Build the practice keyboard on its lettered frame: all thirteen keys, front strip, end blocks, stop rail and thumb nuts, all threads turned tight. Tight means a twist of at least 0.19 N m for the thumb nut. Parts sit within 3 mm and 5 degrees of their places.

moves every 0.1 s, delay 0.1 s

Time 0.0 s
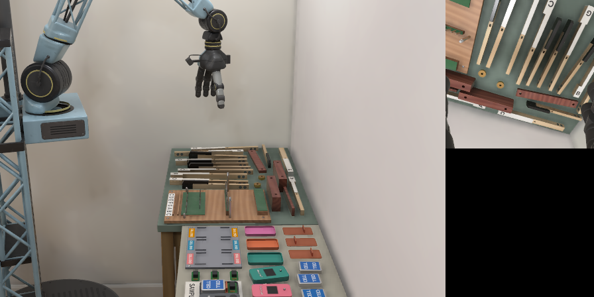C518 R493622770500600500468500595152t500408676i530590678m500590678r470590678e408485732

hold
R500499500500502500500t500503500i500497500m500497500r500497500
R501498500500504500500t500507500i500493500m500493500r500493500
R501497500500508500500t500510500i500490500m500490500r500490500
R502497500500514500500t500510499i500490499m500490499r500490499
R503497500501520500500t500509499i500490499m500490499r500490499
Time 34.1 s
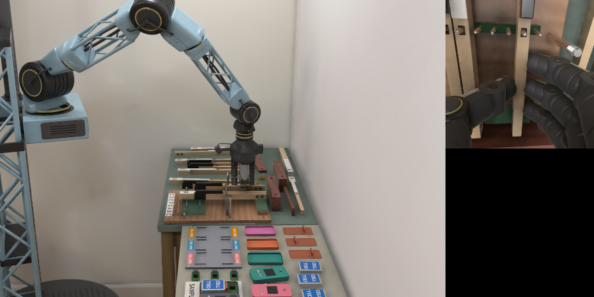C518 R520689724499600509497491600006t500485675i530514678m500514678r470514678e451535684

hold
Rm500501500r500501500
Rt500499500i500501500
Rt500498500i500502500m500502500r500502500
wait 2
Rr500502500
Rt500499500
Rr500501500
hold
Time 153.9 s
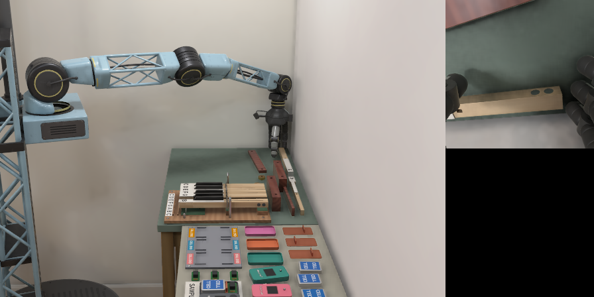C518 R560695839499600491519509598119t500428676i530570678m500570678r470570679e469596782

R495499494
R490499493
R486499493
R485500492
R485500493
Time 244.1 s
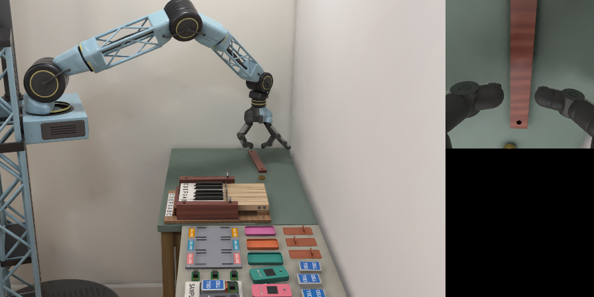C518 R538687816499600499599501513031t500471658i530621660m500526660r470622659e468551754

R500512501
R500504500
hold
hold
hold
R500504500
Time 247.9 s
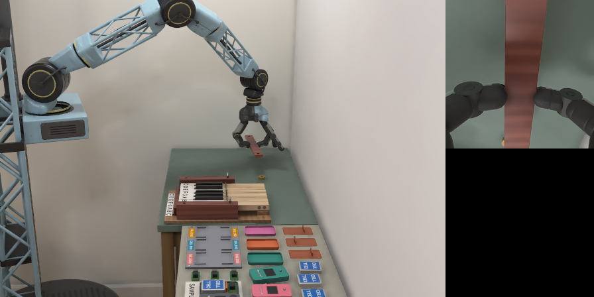C518 R532679794501600500599499512025t500475657i530595675m500523659r470609670e462536739

R484493443499502501500
R484496443499502501500
R485498444500502500500e487485465
R485499443
R485499443500502501500
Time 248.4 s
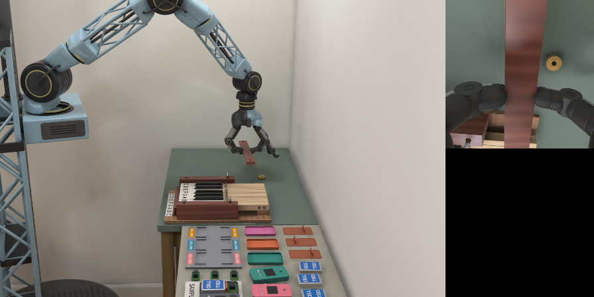C518 R524676765501600500600499509025t500475657i530595676m500523659r470609670e455525722

R484500444
R484501444500502501500
R484501443500502500500e484492468
R485501443499502500500e484493468
R484502444
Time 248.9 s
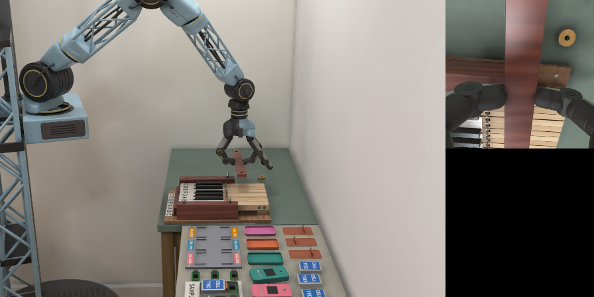C518 R516676735501600500600499506025t500475657i530595676m500523659r470609670e447519704

R485503447500501500500
R487504453500502500500
R489505461
R493506474
R496506485
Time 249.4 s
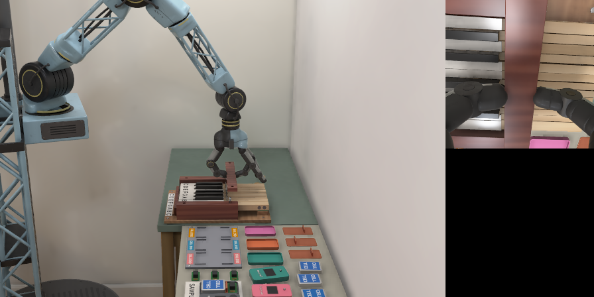C518 R508678708501600500600499503025t500475657i530595676m500523659r470609670e440518689

R498503494
R499501499
hold
hold
R500501500
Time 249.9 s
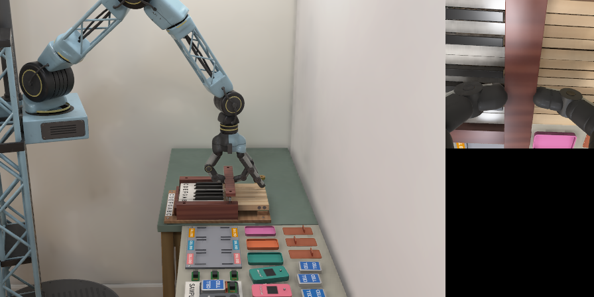C518 R507679705501600499600499503025t500475657i530595676m500523659r470609670e440518689

R500502500
R500503500
R500504501500501499500
R500504501
R500504500500500500500
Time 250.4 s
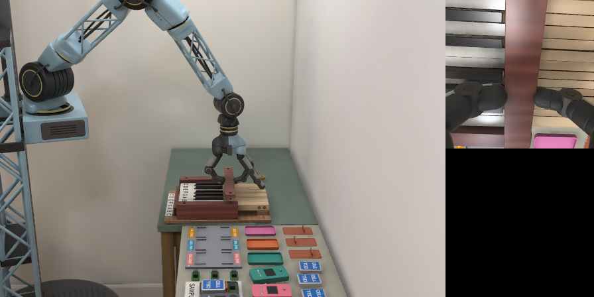C518 R508681706501600499600499503025t500475657i530595676m500523659r470609670e441519689

R500505499
R500506499
R500506500
R500506500
R500507500
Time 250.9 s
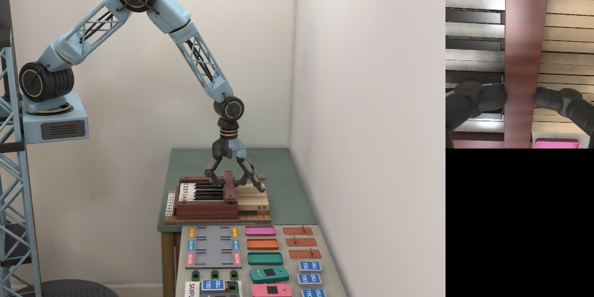C518 R508684705501600499600499503025t500475657i530595676m500523659r470609670e442521689

R500507500
R500506501e503505497
hold
R500499500
hold
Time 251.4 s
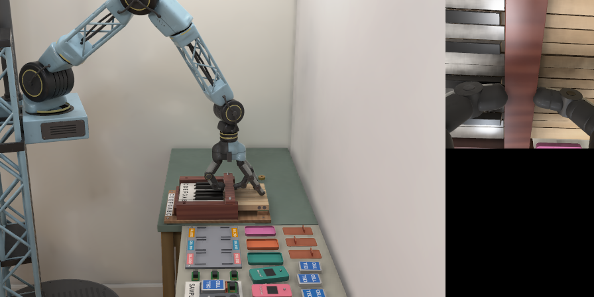C518 R507686706501600499600499503024t500476657i530595676m500523659r470609670e444523688

Rt500513494m500478489
R500500500t500504498m500492497
Rt500499500m500499500
Rm500500499
Rm500500499
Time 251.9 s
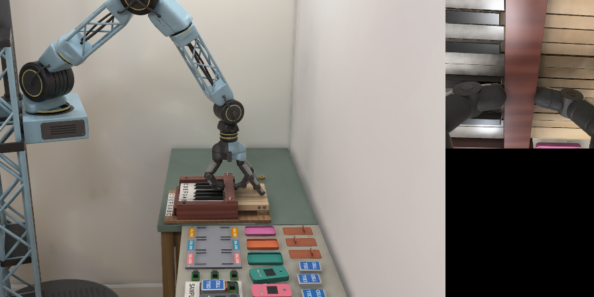C518 R508686706501600499600499503027t500474657i530595676m500525660r470609670e444522688

Rt500500499
Rt500498500i500502499m500502500r500501499
Rt500497500
Rm500502500
Rm500501500
Ri500512494r500511492
Rt500499501i500516491r500509494
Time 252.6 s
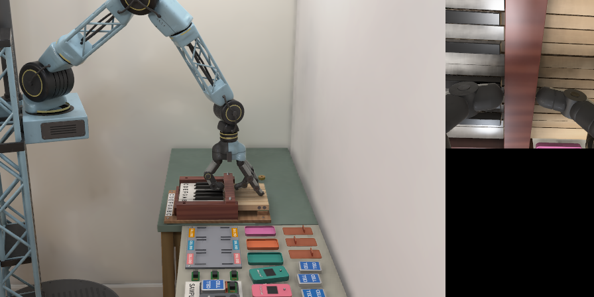C518 R508686706501600499600499503033t500471657i530597675m500527659r470605672e444523688

Ri500520488m500500501r500516488
Ri500514491r500511491
Ri500511492r500506495
R500499500i500507494r500506495
R500495500
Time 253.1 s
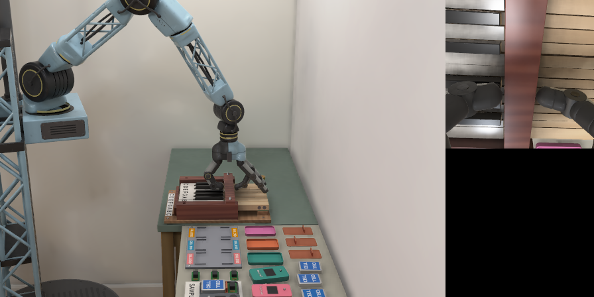C518 R508686706501600499600499503034t500470658i530621660m500528660r470620661e444523688

R501489501t500502500i500503497m500498500
R503481506t500501500m500499499
R508477513t500505498i500498502m500493497r500499501
R517479527t500501500i500501500m500498500r500501499
R524485540m500499500
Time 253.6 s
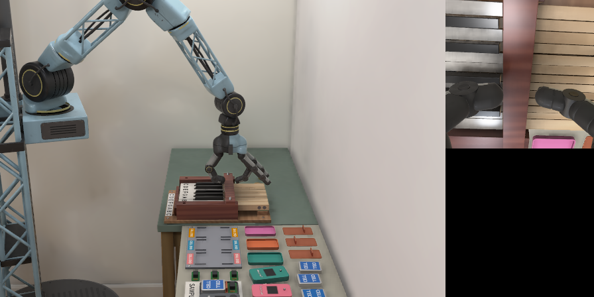C518 R509679708501600499600499503031t500471657i530624657m500525659r470624658e441519690

R529493548t500505498i500496503m500492497r500498502
R530497549500500501500t500500501i500500499m500500501r500501499e521514524
R530501549t500501500i500502498m500498500e523518524
R530506549t500499501i500503497m500504502e524520526
R528515547r500502498e526525527
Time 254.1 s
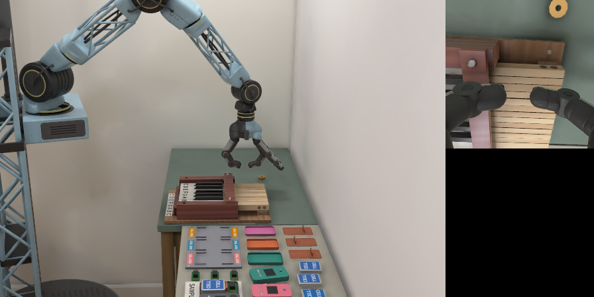C518 R523675731500600499600500503024t500474657i530619662m500521659r470623659e450523702

R525524541i500503497
R518530529i500503497r500503497
R511532518
R505525508i500504497
R502516501i500505496
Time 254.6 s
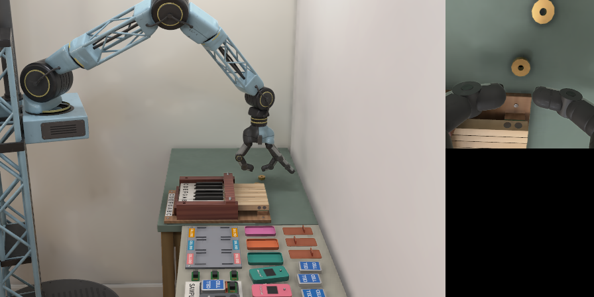C518 R535688750500600499600501503026t500474658i530616664m500523660r470622659e462537714

R500507499
Ri500505496
R499500500500500500500i500505496
hold
R500500500
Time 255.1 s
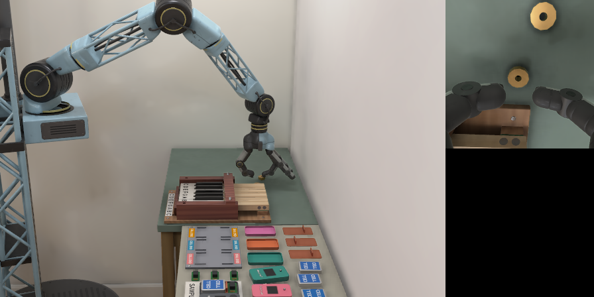C518 R535692750500600499600500503026t500474658i530623658m500523660r470622659e464540715

R500503500i500502498
R500507500
R500514500
R500519500
R500519500
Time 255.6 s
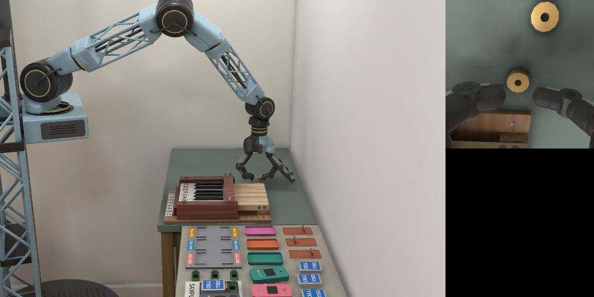C518 R535696750500600499600500503026t500474658i530623659m500523660r470622659e465542716

R500515500
R499510500
R500507500
hold
hold
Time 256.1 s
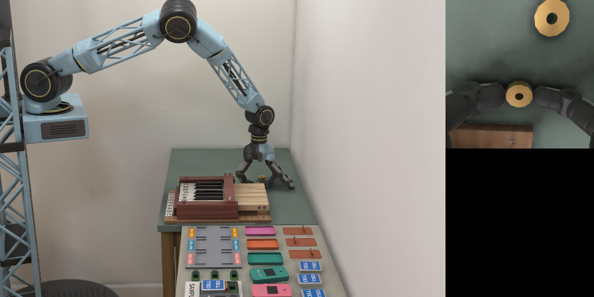C518 R535702750500600499600500503026t500473657i530623659m500523659r470622659e467547717

Rt500502500i500502498m500499500r500502498
Rt500505500m500496500
hold
Rt500502499i500502498m500496498
Rt500508495i500499500m500485492r500499500
Rt500515492i500496503m500475485r500496503
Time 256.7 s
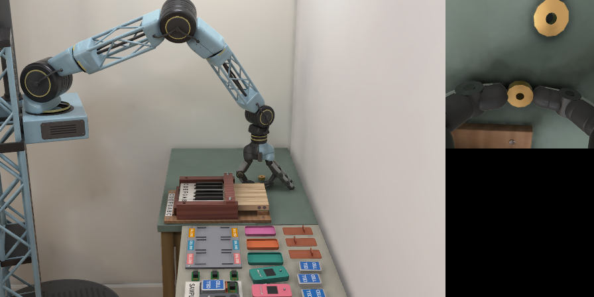C518 R535702750500600499600500503023t500476658i530621660m500522660r470621660e467547717

Rt500517491i500493506m500473484r500493506
Rt500517492i500493506m500473485r500493506
Ri500493505r500493505
R498502500t500517491i500493505r500493505
Ri500494504r500494504
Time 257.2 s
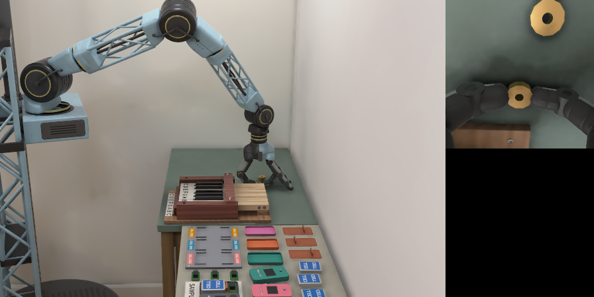C518 R536702750502600500600498503019t500477657i530613667m500520659r470613667e467546717

R497502500
R497498500
R497492499e498499493
R497480498e494492490
R497469495500498502500
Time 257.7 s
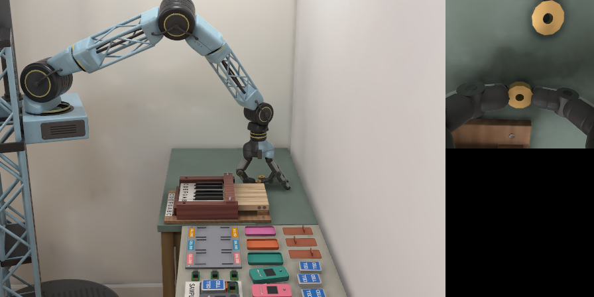C518 R535699750501600499600499503019t500478657i530605672m500520659r470605672e466545716

R495459486500495501500
R490456474501491501500
R486462461501487501500
R482471452501483500500
R480482447501481500500
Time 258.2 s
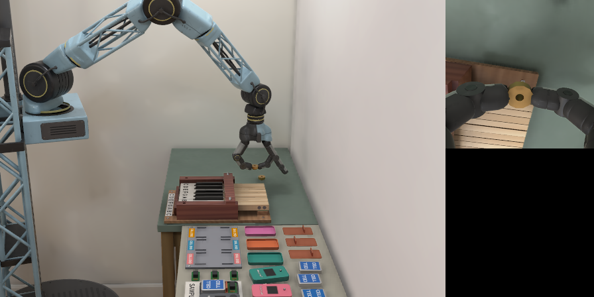C518 R529678735501600500598499522019t500478657i530604673m500520659r470604673e453529702

R479488445501480501500e475490453
R479494443500480501500e476496452
R479498443500481501500
R479500443501481501500
R479501444501480500500
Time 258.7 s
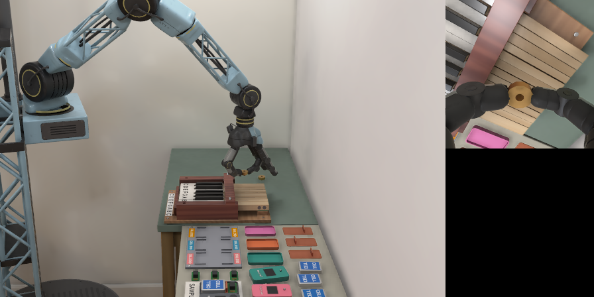C518 R519675709500600501586499552019t500478657i530604673m500520659r470604673e443526682

R480502445501481500500
R481503450501482501500
R484505458500485501500
R488506467500489500500e485508476
R492507479500493500500
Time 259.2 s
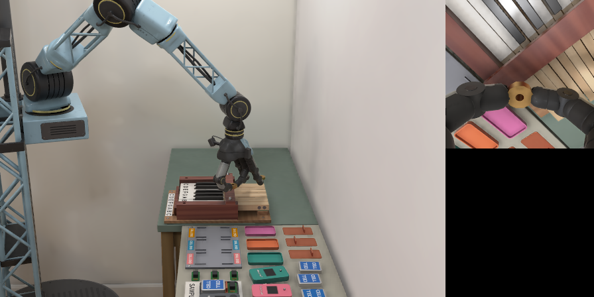C518 R510677683499600503565499576019t500478657i530604673m500520659r470604673e431528663

R495506488500496500500
R498504496
R499501499
hold
hold
R500501500
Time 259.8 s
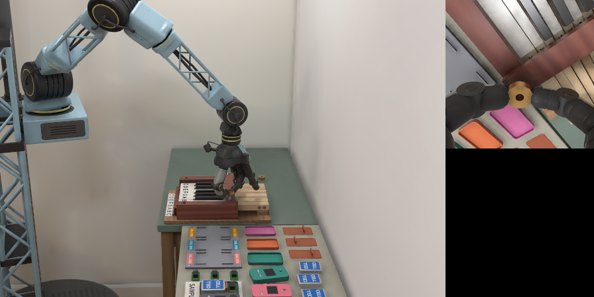C518 R508679678498600503561499579019t500478657i530604673m500520659r470604673e428530658

R500503500
R500504500
R501504500
R500503500
R500503500
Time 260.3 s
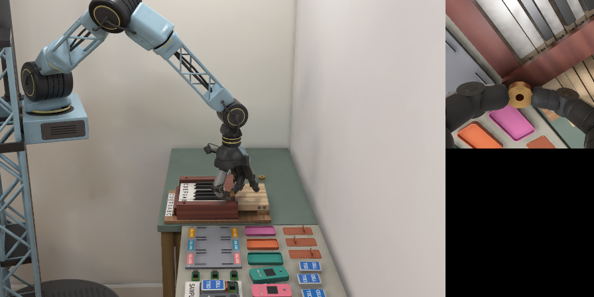C518 R508681678498600503561499579019t500478657i530604673m500520659r470604673e429531658

R500503501
R500503501
hold
hold
hold
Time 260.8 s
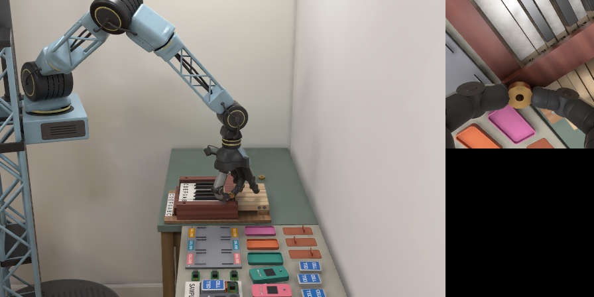C518 R508682678498600503561499579019t500478656i530604673m500520659r470604673e430532658

R500499500498511499500t500515493i500504498m500476486r500504498
R500500500496524499500t500514493m500477487
R500499502497534500500t500513494m500478489e510487523
R500500501499539500500t500512494m500479489
R500500500500542500500m500480490
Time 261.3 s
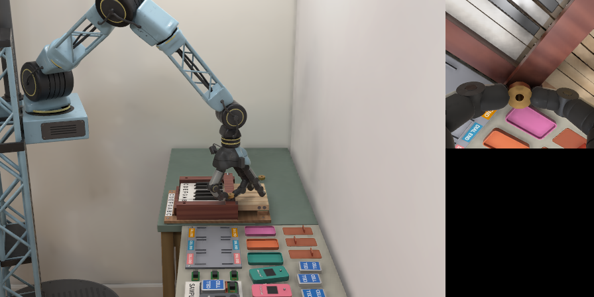C518 R508682678500600500585501552019t500477657i530607671m500520659r470607671e432528664

R500500501500542500500t500511495i500499500m500481490r500499500
R501499501500541500500e508493519
R501499500500540501500i500498501m500482491r500498501
R501499500500535501500i500495503m500483491r500495503
R501499501499527500500t500508496i500496502m500487494r500496502
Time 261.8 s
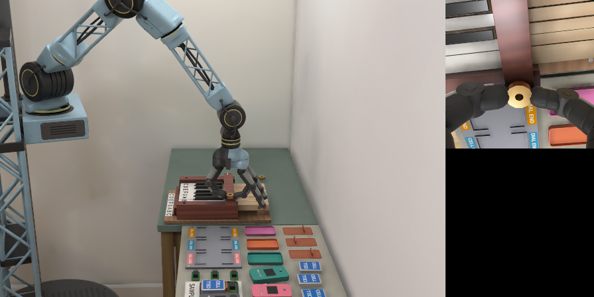C518 R508682678499600500597501475020t500477658i530605672m500520659r470605672e437523676

R501499500500515500500t500503498i500499500m500495498r500499500
R501499501500505500500t500500499i500503498m500499500r500503498
Rt500500499m500501500
Rt500500499
Rt500500499m500501500
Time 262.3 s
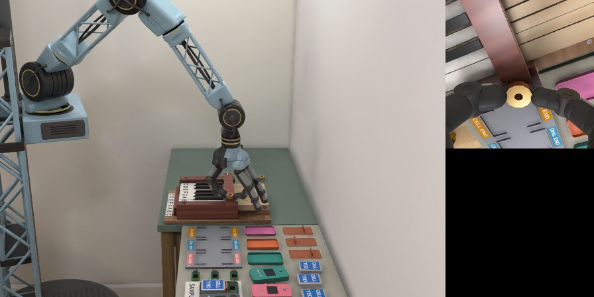C518 R508682678500600500592500461023t500475658i530605671m500521660r470605671e438522679

R500500500t500498499m500503499
Rt500496500i500507496m500505499r500507496
Rt500495500i500513491m500504500r500513491
Rt500497501i500513490r500513490
Rt500499501i500511492m500501501r500511492
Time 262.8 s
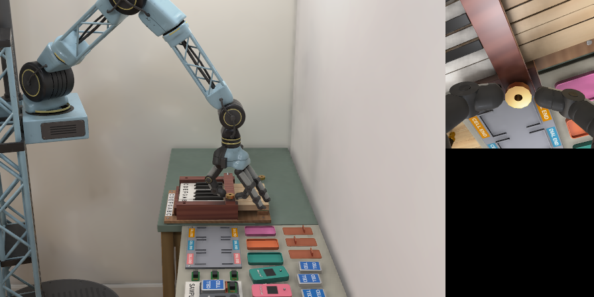C518 R508682678500600500592500462032t500471657i530614666m500526659r470614666e438522679

Ri500508493r500508493
Rt500501500
Ri500503497r500503497
hold
R500500501r500501499
R503498509500498500500
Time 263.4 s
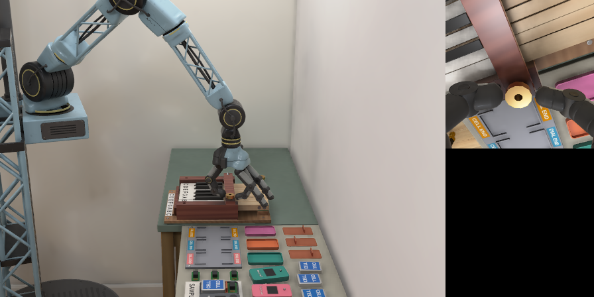C518 R508682678500600500592500462032t500471658i530624657m500526660r470624657e438522679

R504496517500497500500
R494496517500496500500e497494505
R483498511500496500500e493491501
R485499500500496500500e493495497
R496499493500496500500
